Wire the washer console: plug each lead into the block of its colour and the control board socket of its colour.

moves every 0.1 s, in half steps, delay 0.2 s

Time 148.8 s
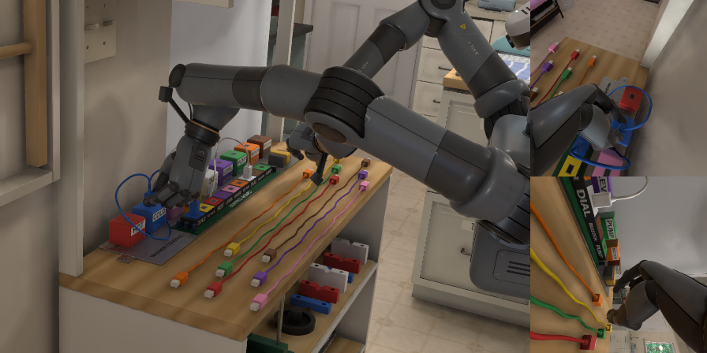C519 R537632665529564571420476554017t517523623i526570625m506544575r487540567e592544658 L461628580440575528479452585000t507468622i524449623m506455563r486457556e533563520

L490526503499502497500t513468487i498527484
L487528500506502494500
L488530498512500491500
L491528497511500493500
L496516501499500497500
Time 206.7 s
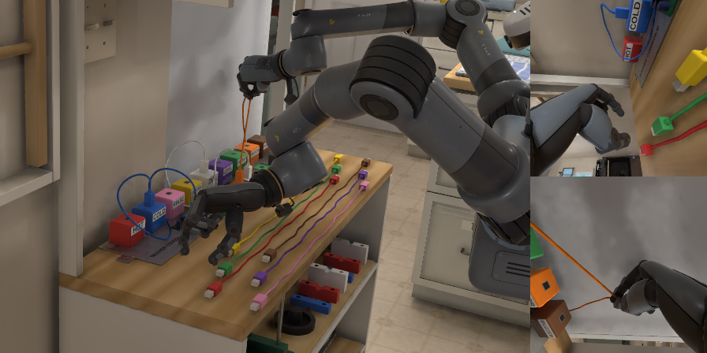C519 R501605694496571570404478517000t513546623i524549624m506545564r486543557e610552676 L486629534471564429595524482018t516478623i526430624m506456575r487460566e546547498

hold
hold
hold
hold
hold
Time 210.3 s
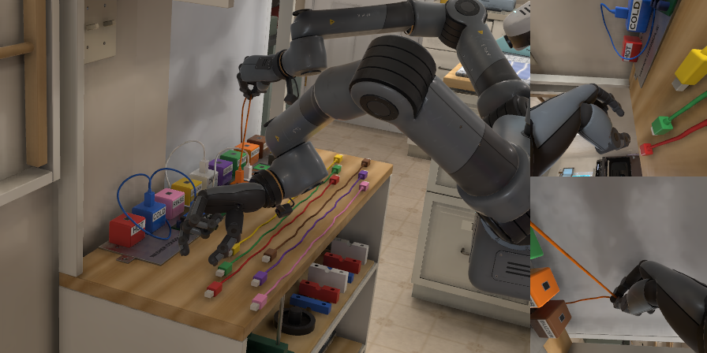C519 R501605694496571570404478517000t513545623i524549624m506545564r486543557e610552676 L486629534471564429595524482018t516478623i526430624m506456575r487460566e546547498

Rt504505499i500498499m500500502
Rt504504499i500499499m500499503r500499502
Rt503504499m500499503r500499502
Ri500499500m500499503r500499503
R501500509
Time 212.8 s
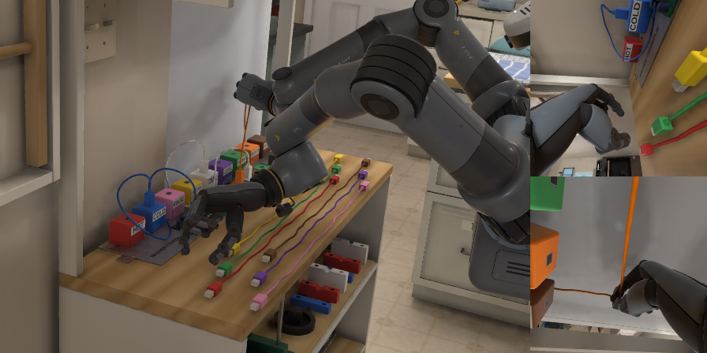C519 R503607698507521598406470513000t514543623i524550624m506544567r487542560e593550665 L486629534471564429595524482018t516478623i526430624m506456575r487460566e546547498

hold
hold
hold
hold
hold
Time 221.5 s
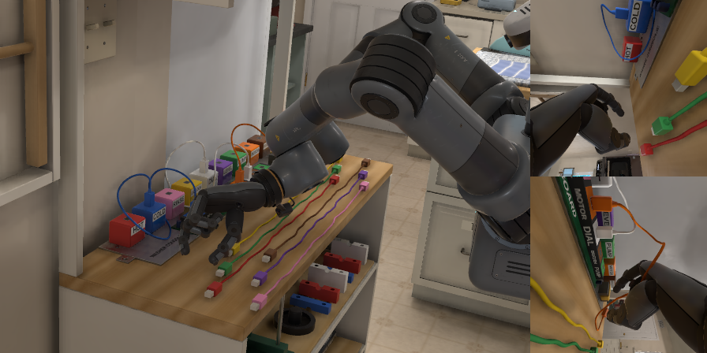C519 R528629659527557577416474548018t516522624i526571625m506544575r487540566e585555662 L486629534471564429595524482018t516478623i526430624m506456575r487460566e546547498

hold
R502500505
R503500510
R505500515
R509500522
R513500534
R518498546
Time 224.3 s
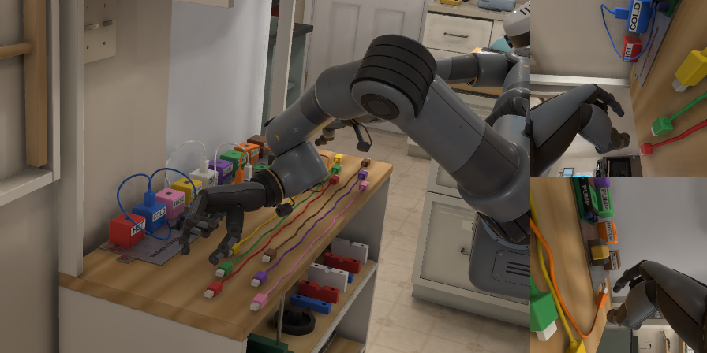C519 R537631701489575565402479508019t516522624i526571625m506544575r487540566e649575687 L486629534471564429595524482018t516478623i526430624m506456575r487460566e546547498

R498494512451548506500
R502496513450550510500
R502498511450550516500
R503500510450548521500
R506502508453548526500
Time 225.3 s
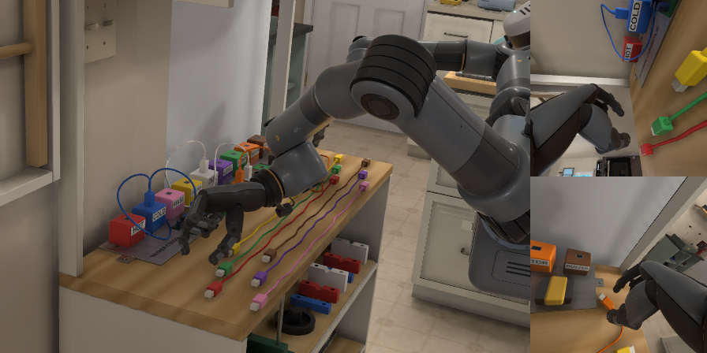C519 R538631703484598491447499585019t516522624i526571625m506544575r487540566e648574687 L486629534471564429595524482018t516478623i526430624m506456575r487460566e546547498

R509528499482534540500
R505540498488524530500
R501538498493514519500
R501526498497508514500
R503514499
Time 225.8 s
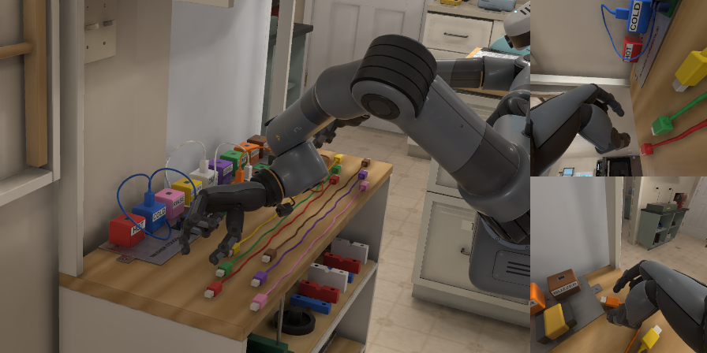C519 R539638703443580483479506597019t516522624i526571625m506544575r487540566e658580685 L486629534471564429595524482018t516478623i526430624m506456575r487460566e546547498

R502502501499502502500
R500500500
hold
R498500499t500505500i500497500
R494500504t500507500i500495500
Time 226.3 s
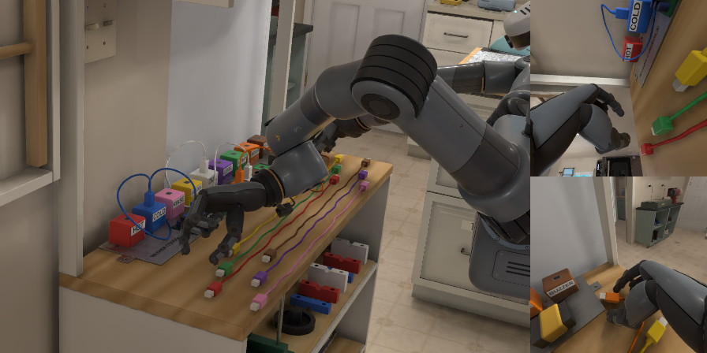C519 R539640703439578483481506598019t517522624i526571625m506544575r487540566e658580685 L486629534471564429595524482018t516478623i526430624m506456575r487460566e546547498

R490500509t500507500
R491500507t500506500i500495500
Rt500505500i500495500
Rt500505500i500495500
Rt500506500i500495500
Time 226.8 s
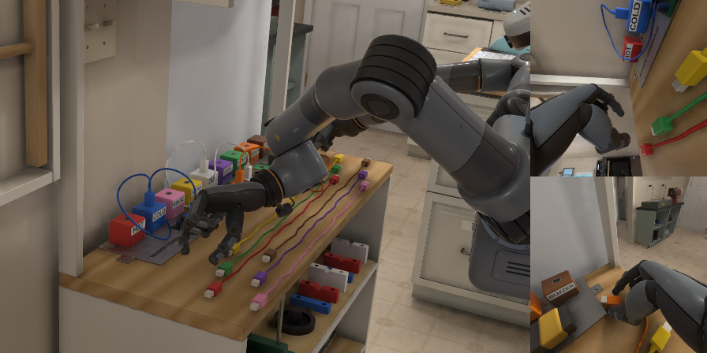C519 R537640704439578483481506598008t517530624i525565625m506544575r487540566e656579685 L486629534471564429595524482018t516478623i526430624m506456575r487460566e546547498

Rt499506500i499495500
Rt500503499i500497499
Rt500507497i499494497m500500498r500501499
Rt500509497i499492497m500500497r500500497
Rt500506498i500496499m500500497
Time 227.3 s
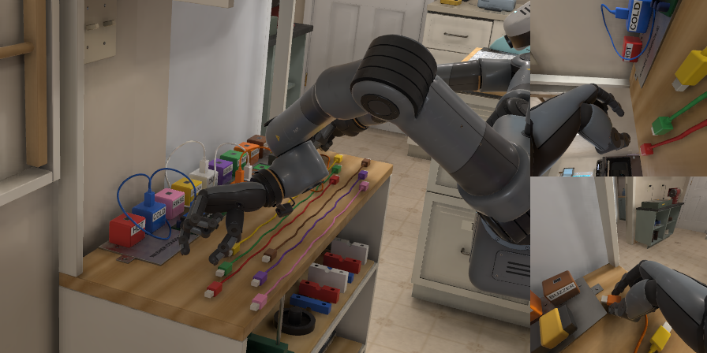C519 R537640704439578483481506598003t517533624i525561625m506544575r487540566e656579685 L486629534471564429595524482018t516478623i526430624m506456575r487460566e546547498

Rt501504499i500497499m500500497r500500497
R502498501500502500500t501505498i500495498m500500497r500500497
R506490506501512498500i500494498m500500497
R509478512500524494500t501506498m500500497r500501498
R514470515499538491500i499494498m500500497r500501498
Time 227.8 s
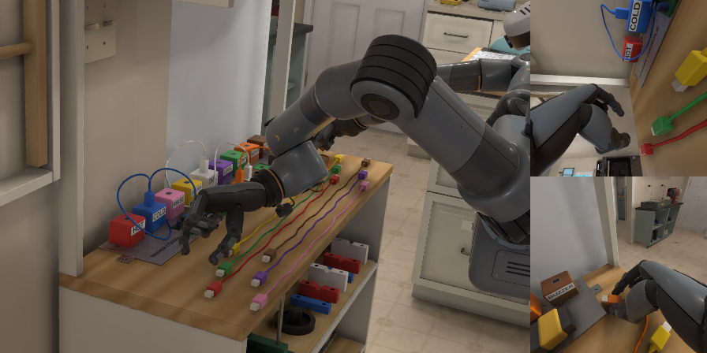C519 R538639705439578486485506599002t517534623i525561625m506544570r487540561e656579685 L486629534471564429595524482018t516478623i526430624m506456575r487460566e546547498

R519468519497552490500t501507498i499493498m500500497r500501498
R521474520497560490500t501508498i499491497m500500497r500501498
R521480520496566492500t502510498i499490497r500501498
R521486518494568492500t502511497i499489496m500501498r500501498
R522488516494568492500t503513496i499488496
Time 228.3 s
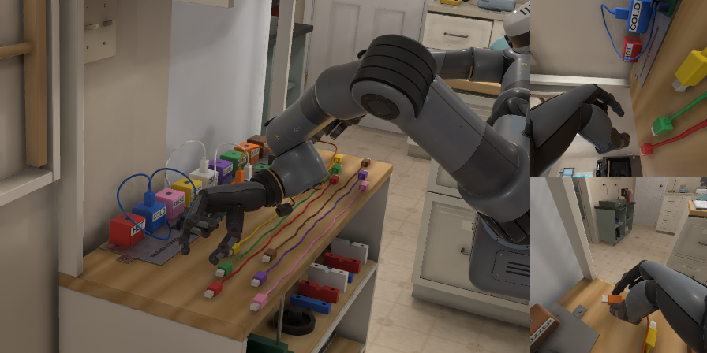C519 R543632711445583511532509594002t516534623i525561624m506544565r487542558e647574687 L486629534471564429595524482018t516478623i526430624m506456575r487460566e546547498

R520490515496568494500t503514495i499486495
R516492514495568496500t503513496e427470498
R514494509493566495500m500500499e426472493
R511494506493566495500
R506496502492566497500
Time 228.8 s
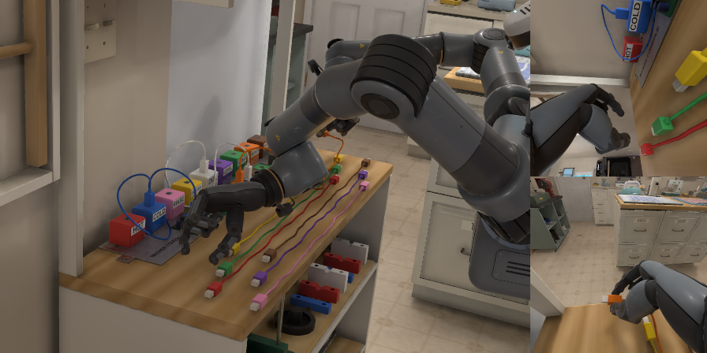C519 R548630715464587535581511557001t516535623i525561625m506545564r486542557e629567687 L486629534471564429595524482018t516478623i526430624m506456575r487460566e546547498

R503498499494566500500
R499502496493566502500
R498504495495566502500
R498506495495566502500
R494512492495564502500
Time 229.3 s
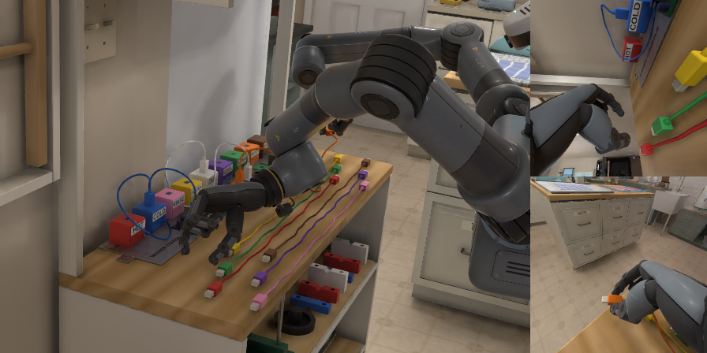C519 R550630715490589544599512498001t516535623i525561624m506545563r486542557e612567685 L486629534471564429595524482018t516478623i526430624m506456575r487460566e546547498

R487522483493550502500
R481532474493534502500
R479534469495520502500
R481530470497512501500t504511497i499488496
R486522478t504506499i499492498r500501499e481504493
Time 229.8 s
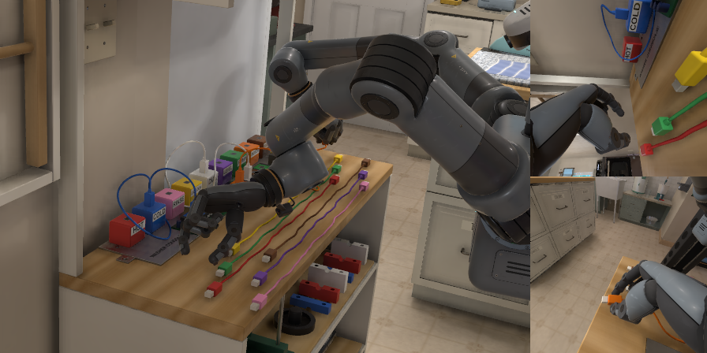C519 R547636710506592540590512459001t516535623i525561624m506545563r486542557e602572683 L486629534471564429595524482018t516478623i526430624m506456575r487460566e546547498

R490516486499502502500t504505499i500494498m500500501
R494508492r500500501
Rt502507498
R500500500498500499500i499493498m500500501
Rt501507498i499494498
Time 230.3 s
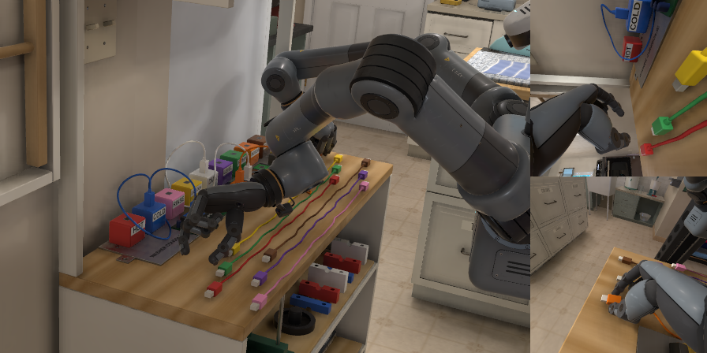C519 R544640706507592539588512455003t518533624i525561624m506545564r486543557e598574682 L486629534471564429595524482018t516478623i526430624m506456575r487460566e546546498

hold
Rt501505499i500495499
R500504500t501502500i500498500
R500506500t500499500i500501500
Rt500499500i500502500
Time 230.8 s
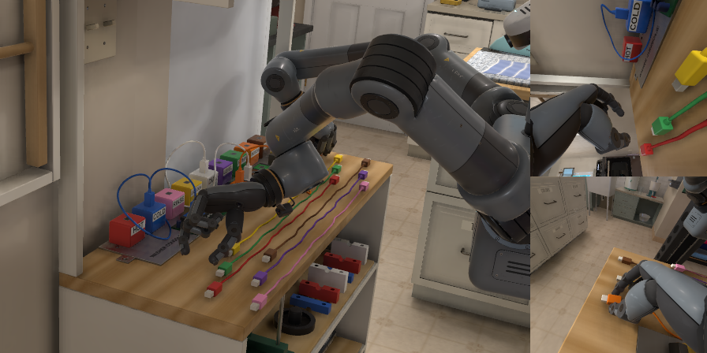C519 R544640706508592538588511455003t518533624i525561625m506545565r486543558e597574682 L486629534471564429595524482018t516478623i526430624m506456575r487460566e546546498

Rt500499500i500503500
Rt501498499i501504500
R500504500t501493500i501508501m500500501r500499501
R502492501500496500500t500489500i501512501m500499505r500499504
R502478501499488502500t499492500i501514501m500500506r500498506
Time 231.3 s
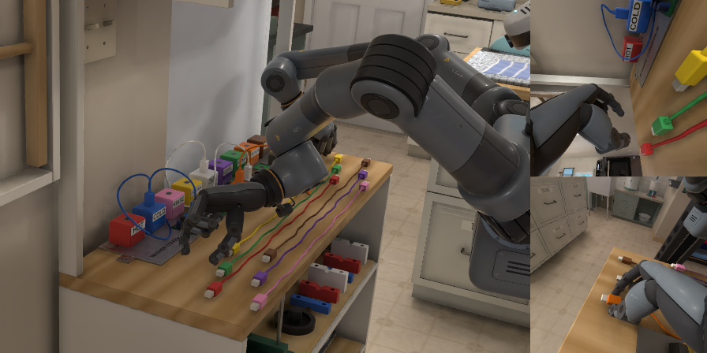C519 R544641706508592538588512455008t518529624i525562624m506545565r487543558e597574682 L486629534471564429595524482018t516478623i526430624m506456575r487460566e546547498

R504464499497478501500t499497500i501507501m500500506r500499506
R505458498496466501500i500499500m500500505r500499505
R506466500492448499500
R508480501491434497500i500497500m500500502
R508490503489426496500m500500501
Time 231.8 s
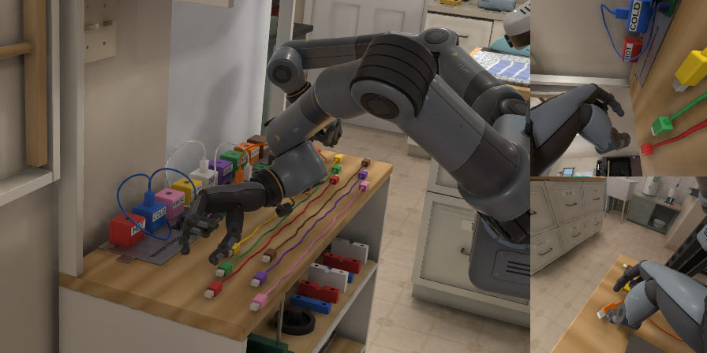C519 R545633706498593537596512474020t517522624i526573625m506544573r487540566e601570683 L486629534471564429595524482018t516478623i526430624m506456575r487460566e546547498

R508494503489424494500i500499500m500500501
R507494505490424492500
R507494505491424490500
R504496506489424488500e551494505
R502496505490426486500
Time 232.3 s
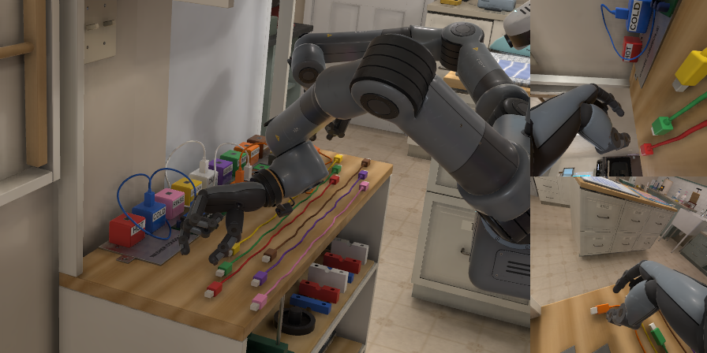C519 R546631706482596520591508541018t517522624i526570625m506544575r487540566e615566685 L486629534471564429595524482018t516478623i526430624m506456575r487460566e546547498

R502498505493426485500
R500498506493426483500
R498498506496426480500
R497498503500426475500
R497500501504428472500
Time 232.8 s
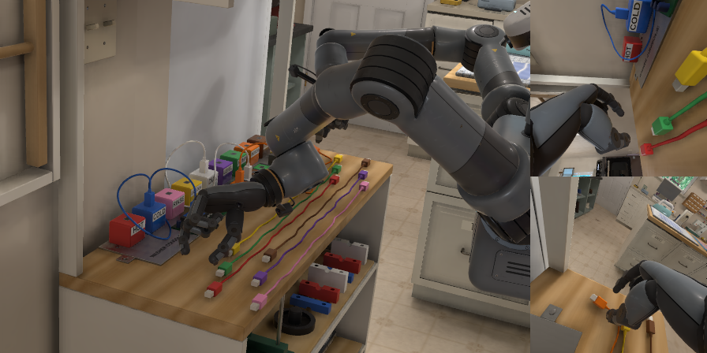C519 R547630707489599502544504590018t517522624i526570625m506544575r487540566e627567687 L486629534471564429595524482018t516478623i526430624m506456575r487460566e546547498

R496500501507430468500
R494500498513434464500
R493502495517436464500e497492497
R494502494523436464500
R495502490531438466500
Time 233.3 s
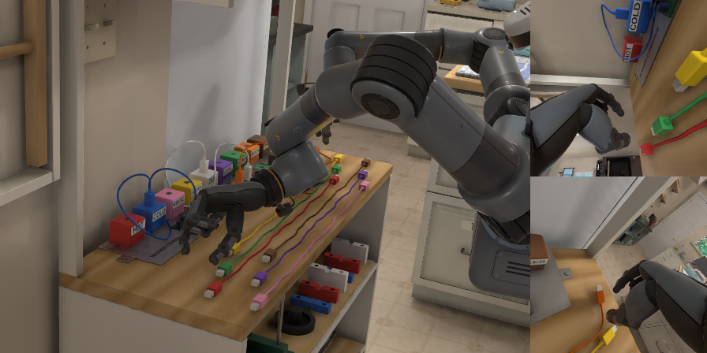C519 R546630708518598512473493596018t517522624i526570625m506544575r487540566e632567687 L486629534471564429595524482018t516478623i526430624m506456575r487460566e546547498

R498506489537440468500
R500508489540442471500
R501510490541446474500
R502510488541452480500
R503508491534464487500
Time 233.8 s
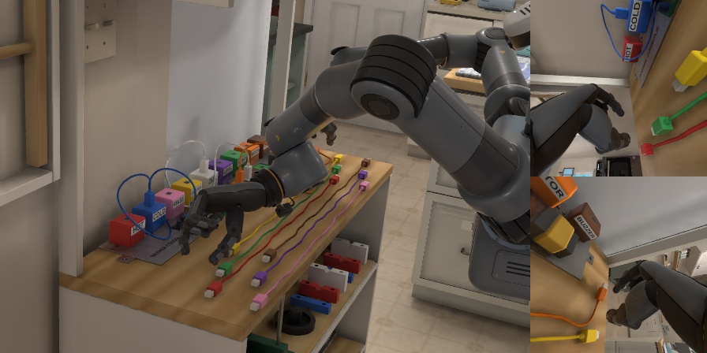C519 R546631707525579556424481561018t517522624i526570625m506544575r487540566e634568687 L486629534471564429595524482018t516478623i526430624m506456575r487460566e546547498

R503506492525474494500
R501504496514486496500
hold
hold
R500496500501490498500
